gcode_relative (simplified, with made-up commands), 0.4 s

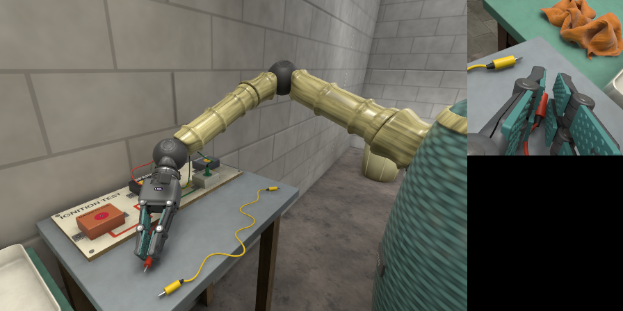R 615 137 879, -35 77 -54, 91 41 1, 12. Camera 316 399 1221, 39 -85 -36, -91 -42 2

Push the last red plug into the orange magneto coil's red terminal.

G91 G1 X21.3 Y-1.5 Z54.7 A-10.8 B-11.0 C7.8 S0.0
